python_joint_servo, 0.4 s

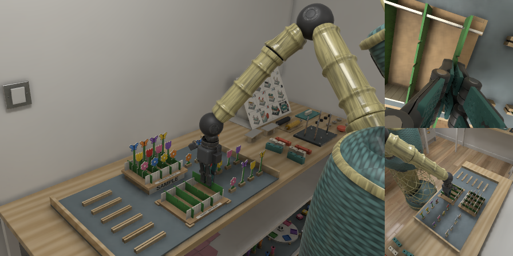R joints 137 29 17 119 -59 -38 56, 640 -252 81, -1 0 -100, -16 -99 0, 2. Torso joints 614. Base. Camera 53 749 833, 50 -75 -42, -82 -57 5
arm.servo_j([2.398, 0.498, 0.300, 2.068, -1.034, -0.671, 0.983])
arm.gripper.move(0.002)
torso.move(0.614)
base.move(0.000, 0.000, 0.000)

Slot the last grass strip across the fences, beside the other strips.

arm.servo_j([2.382, 0.492, 0.296, 2.066, -1.046, -0.653, 0.993])
arm.gripper.move(0.000)
